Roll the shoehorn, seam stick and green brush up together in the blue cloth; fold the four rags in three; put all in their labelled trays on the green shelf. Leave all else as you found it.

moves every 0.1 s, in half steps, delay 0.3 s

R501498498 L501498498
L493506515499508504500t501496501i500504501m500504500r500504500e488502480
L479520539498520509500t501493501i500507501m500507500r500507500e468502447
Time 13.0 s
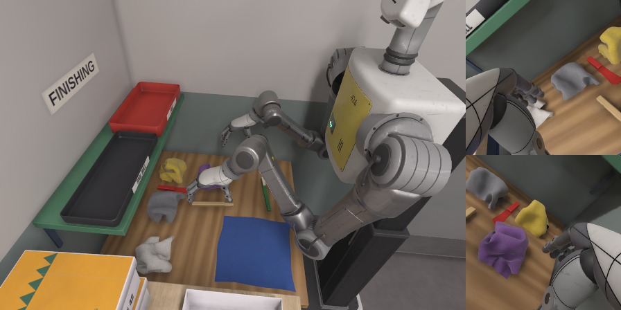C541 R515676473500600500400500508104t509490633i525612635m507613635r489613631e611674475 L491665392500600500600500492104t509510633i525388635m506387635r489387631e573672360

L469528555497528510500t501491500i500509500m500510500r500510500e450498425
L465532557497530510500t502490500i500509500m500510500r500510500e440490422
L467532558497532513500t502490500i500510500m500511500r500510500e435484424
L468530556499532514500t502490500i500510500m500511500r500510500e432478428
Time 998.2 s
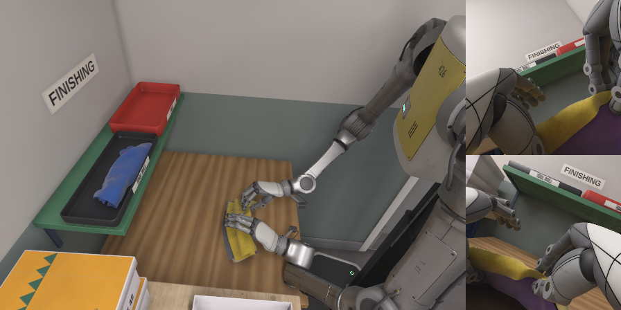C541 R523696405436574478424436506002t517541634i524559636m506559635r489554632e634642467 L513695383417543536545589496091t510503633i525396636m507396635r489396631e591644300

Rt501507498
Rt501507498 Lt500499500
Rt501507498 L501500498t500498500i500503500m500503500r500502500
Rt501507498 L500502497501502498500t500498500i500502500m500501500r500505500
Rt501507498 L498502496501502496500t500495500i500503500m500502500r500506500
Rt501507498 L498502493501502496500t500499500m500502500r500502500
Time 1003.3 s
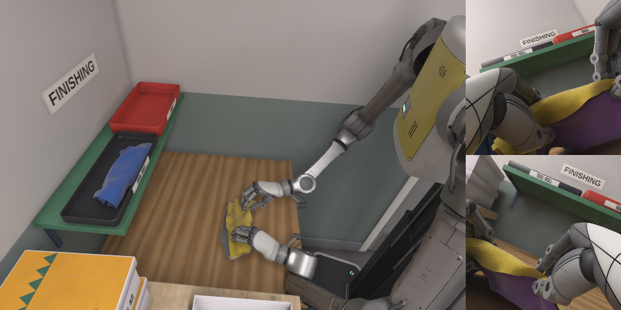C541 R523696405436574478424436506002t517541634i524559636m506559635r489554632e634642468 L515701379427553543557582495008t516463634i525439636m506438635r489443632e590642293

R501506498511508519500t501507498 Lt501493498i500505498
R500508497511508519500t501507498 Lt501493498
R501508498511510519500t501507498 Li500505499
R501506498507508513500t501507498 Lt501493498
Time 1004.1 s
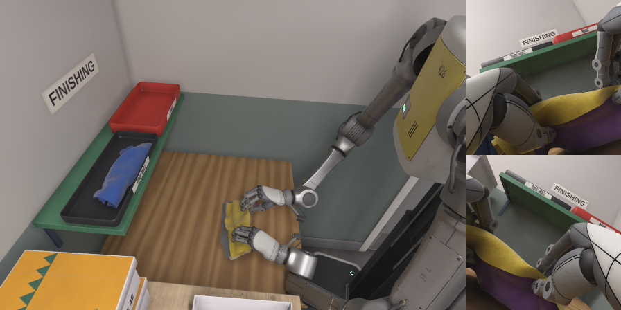C541 R522699405422561492438422505002t517541634i524559636m506559635r489554632e630643460 L515701379427553543557582495007t516463634i525439636m507440635r489443632e590642293

Rt501507498
Rt501507498
R500494500t500504499i500498499m501500500r500503500
R500492500t500499500i500503500m500503500r500508500
Rt499497500i500505500m500504500r500509500
R502494501
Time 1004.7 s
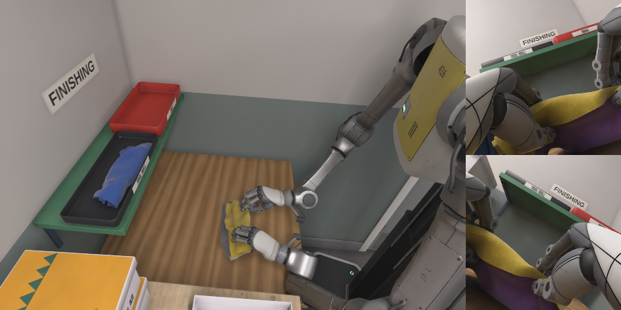C541 R522699405421561492438421505002t517541634i524559636m506559635r489554632e630643460 L515701379427553543557582495008t516463634i525439636m507440635r489444632e590642293

R500494500t499495500i500505500m500504500r500505500
Rt500498500i500502500m500502500
R498496499t499496500i500504500m500504500r500505499
Rt500498500i500502500m500502500r500502500
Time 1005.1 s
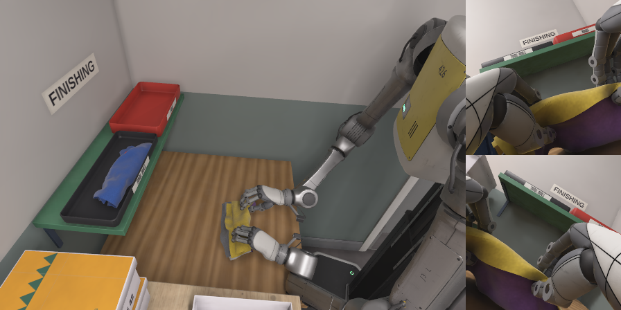C541 R522697405421561492438421505010t516538634i524563636m506563635r489564632e630643460 L515701379427553543557582495007t516463634i525439636m507440635r489444632e590642293

R497498500t499495500i500505500m500505500r500505500
Rr500503500
R497500500
R497502500
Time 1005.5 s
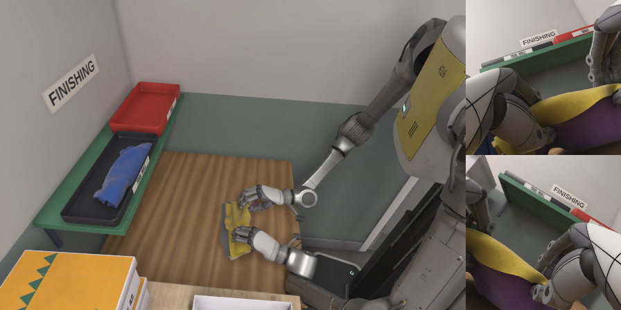C541 R521697405421561492438421505017t516534634i524567636m506567635r489568631e630643460 L515701379427553543557582495008t516463634i525439636m507440635r489444632e590642293

R494502501
R494504501
R493506499
R491508498
